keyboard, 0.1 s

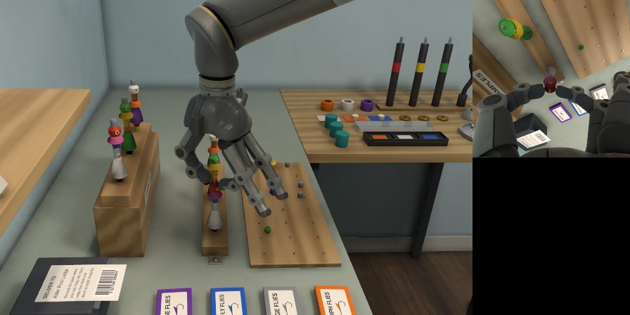R -27 421 716, -1 100 0, 86 0 -51, 18, tips 0 -24 158, 30 116 164, 0 18 160, -30 113 166. Camera 538, 1 45 89, 100 -2 0

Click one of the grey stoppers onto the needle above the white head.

> z3 index 0 2 -2 ring 0 2 -1
